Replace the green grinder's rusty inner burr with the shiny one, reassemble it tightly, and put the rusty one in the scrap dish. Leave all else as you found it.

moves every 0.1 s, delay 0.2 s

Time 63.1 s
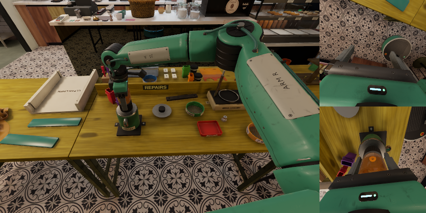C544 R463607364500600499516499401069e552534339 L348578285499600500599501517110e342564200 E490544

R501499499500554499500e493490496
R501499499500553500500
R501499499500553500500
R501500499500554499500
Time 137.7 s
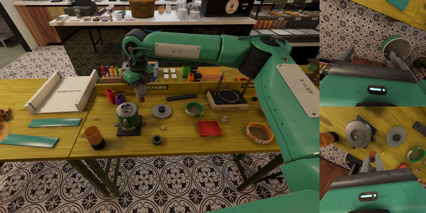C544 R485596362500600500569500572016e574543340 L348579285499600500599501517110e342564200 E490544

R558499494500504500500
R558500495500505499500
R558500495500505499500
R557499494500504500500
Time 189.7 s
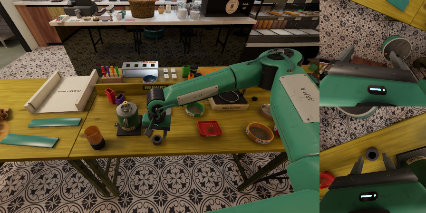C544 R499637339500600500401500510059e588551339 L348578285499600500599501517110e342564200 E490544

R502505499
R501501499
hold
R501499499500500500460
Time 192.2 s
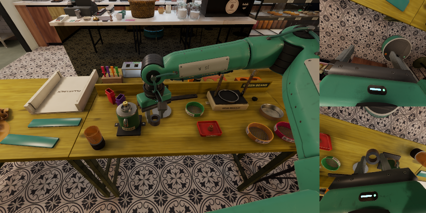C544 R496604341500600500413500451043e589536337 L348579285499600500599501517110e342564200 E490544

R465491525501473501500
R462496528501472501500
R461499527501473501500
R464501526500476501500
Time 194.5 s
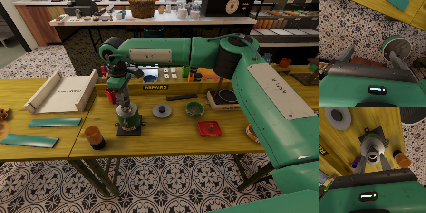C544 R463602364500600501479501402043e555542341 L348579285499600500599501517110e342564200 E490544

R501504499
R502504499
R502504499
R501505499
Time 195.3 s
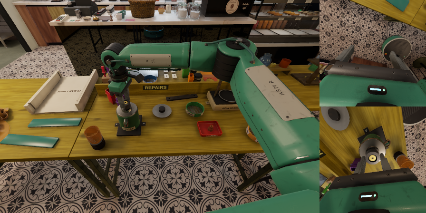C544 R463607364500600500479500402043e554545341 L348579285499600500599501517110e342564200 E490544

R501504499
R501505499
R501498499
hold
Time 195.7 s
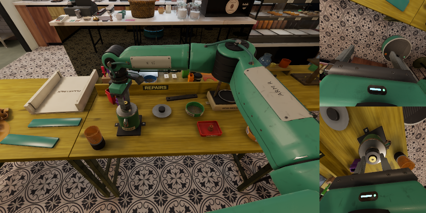C544 R463609364500600501479500402043e554546342 L348579285499600500599501517110e342564200 E490544

hold
hold
hold
hold
hold
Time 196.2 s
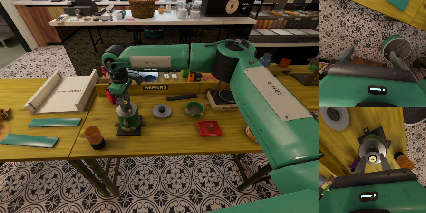C544 R463608364500600500479501402043e554546341 L348579285499600500599501517110e342564200 E490544

R501500500
R501501500500500501500
R501503499
R501503499
R501503499
R501502499
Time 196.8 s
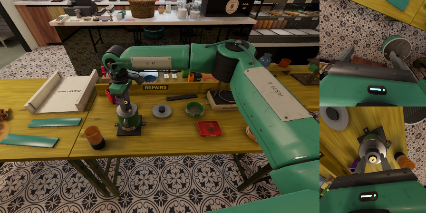C544 R463609364499600500479500402043e555546342 L348579285499600500599501517110e342564200 E490544

R501502499
R501502499
R501503499
hold
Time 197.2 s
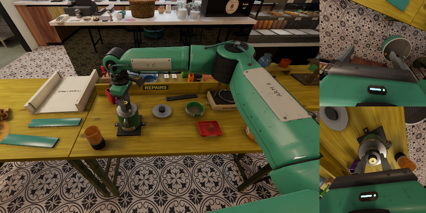C544 R463611364500600500479500402043e555547342 L348579285499600500599501517110e342564200 E490544

hold
R501502499
hold
R500502499
R501502500
R502502500
R502502499
R502502498
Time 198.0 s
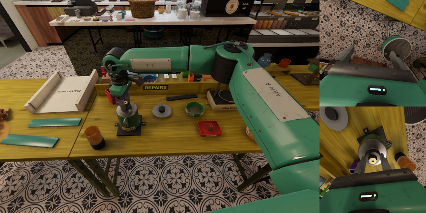C544 R463611365500600500479500402043e554547342 L348579285499600500599501517110e342564200 E490544

hold
hold
R501503497
R500503497
R500502498
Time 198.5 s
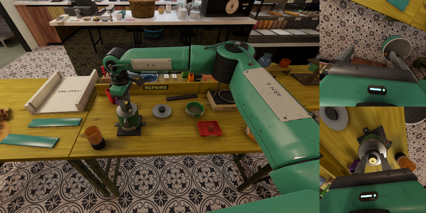C544 R463611364499600501479501402043e555547342 L348579285499600500599501517110e342564200 E490544

hold
R499502499
hold
R500502500
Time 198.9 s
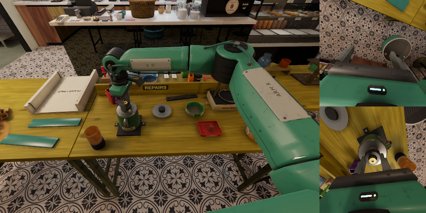C544 R463611364500600501479501402043e554547342 L348579285499600500599501517110e342564200 E490544

hold
R500503501
R501502501
hold
R502502501
R503502501
hold
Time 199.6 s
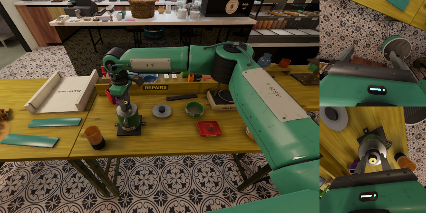C544 R463611365500600500479500402043e554547342 L348579285499600500599501517110e342564201 E490544

R504503500
R504502499
hold
R504503498
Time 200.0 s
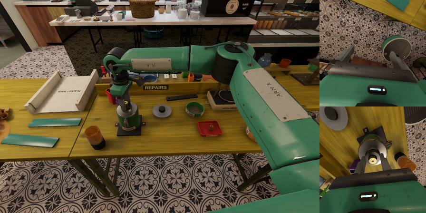C544 R464611365499600500479500402043e555547342 L348579285499600500599500517110e342564201 E490544

R503502497
R503502496
R502503496
R501503496
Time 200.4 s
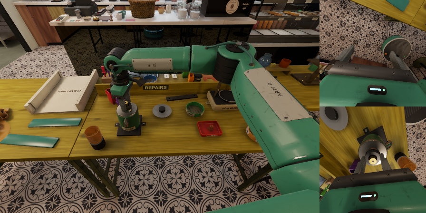C544 R464611364499600501479501402043e556547342 L349579285499600500599500517110e342564200 E490544

R500502495
R500502495
R499503495
R498502496
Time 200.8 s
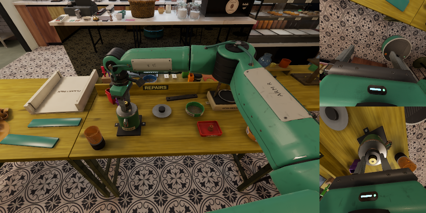C544 R463611364499600501479501402043e555547342 L348579285499600500599501517110e342564200 E490544

R497502496
R497502496
R496502497
R496502498
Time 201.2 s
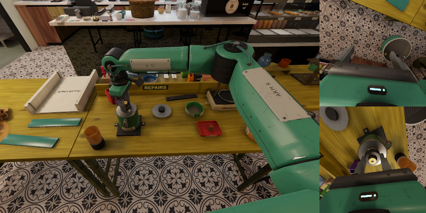C544 R463611364500600501479501402043e554547341 L348578285499600500599501517110e342564200 E490544

R497502499
R498502499500498501500
R500502499
R501502499500498501500
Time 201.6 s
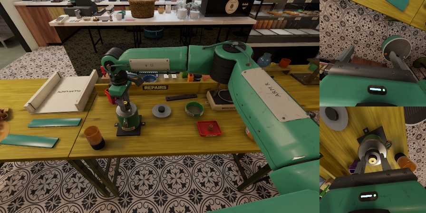C544 R463611365501600500480501402043e553547342 L348578285499600500599501517110e342564200 E490544

R503502499
R504502499500499501500
hold
R504503499500501500500
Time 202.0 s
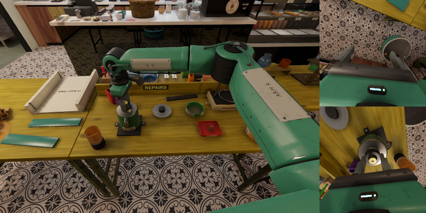C544 R463611365500600500482500402043e554547342 L348579285500600500599500517110e342564200 E490544

hold
R503503499
R503502500
R503502501
R504503501
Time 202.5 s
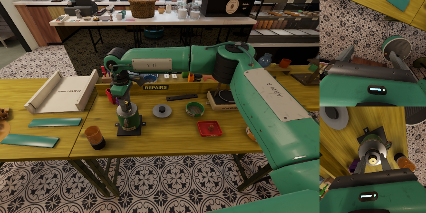C544 R464611365499600500481500402043e555547342 L349579285499600500599500517110e342564200 E490544

R504503502
hold
R505502503
R506503504
R507503504
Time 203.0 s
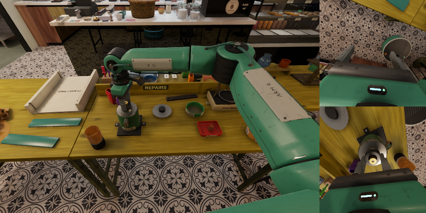C544 R464611365499600500481500402043e555548342 L349579285499600500599500517110e342564201 E490544

R507503503
R505503501
R504503500500501500500
R503502499499501500500
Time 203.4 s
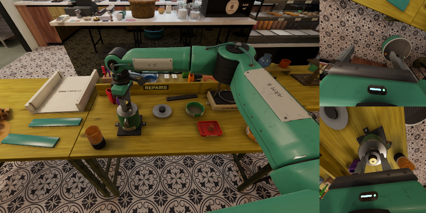C544 R464611365499600500481499402043e556548342 L349579285500600500599500517110e343564201 E490544

R502501499499501500500
R501500499
R501499498500500500500
R500500498500499500500
hold
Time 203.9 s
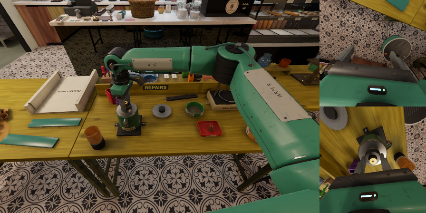C544 R463611364498600499480499402043e555548342 L349579285499600500599501517110e342564200 E490544

R502501495
R502502494
R502502493
R502502492
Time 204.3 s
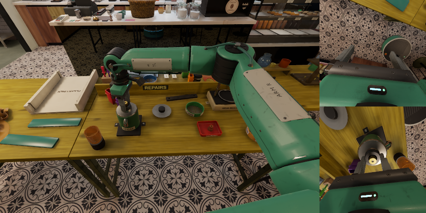C544 R463611364498600500481499402043e555548342 L348579285499600500599501517110e342564200 E490544

R501502493
R500502495499500500500
R500502497500500500500
R500502498501499501500
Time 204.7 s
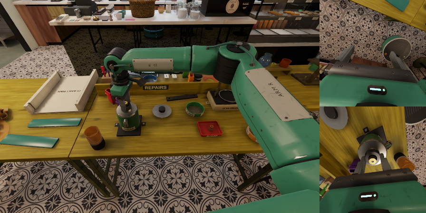C544 R464611364498600501481500402043e556547341 L348579284499600500599501517110e342564199 E490544

R500502499
R500500501
R501499501
R501499501
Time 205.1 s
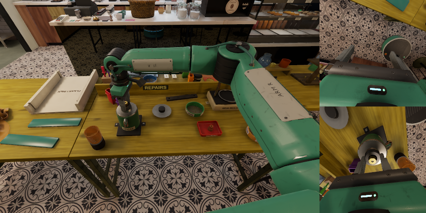C544 R463611364498600502482502402043e556547342 L348579285499600500599501517110e342564200 E490544

R501501501
hold
R501502501
R501502500
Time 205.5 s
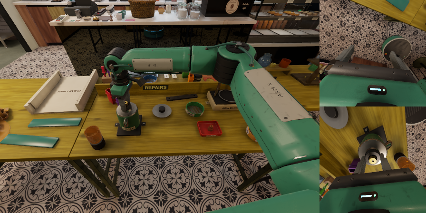C544 R463611365498600501482500402043e556548342 L348579285499600500599501517110e342564200 E490544

R499502500
hold
R498502501
R497502500
R496502500
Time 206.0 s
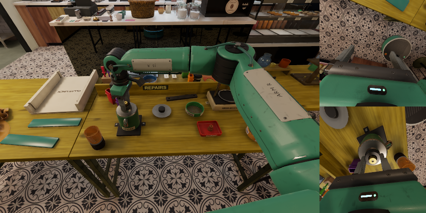C544 R463611365498600501482501402043e555548342 L348579285499600500599501517110e342564201 E490544

R495502501
R495501501
R496500501
R498499500501500502500
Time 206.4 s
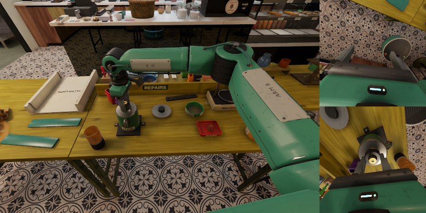C544 R462611365499600501482500402043e553548342 L348578285499600500599501517110e342564201 E490544

R501498499
R502499498
R503500497
R503501497
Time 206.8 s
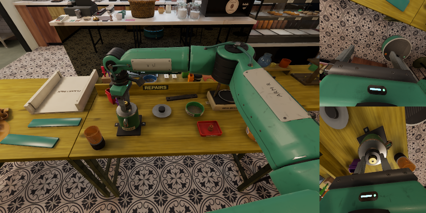C544 R463611364499600501482501402043e555547342 L348579285499600500599500517110e342564200 E490544

R503501498
R503502498
R503502499
hold
R502503500
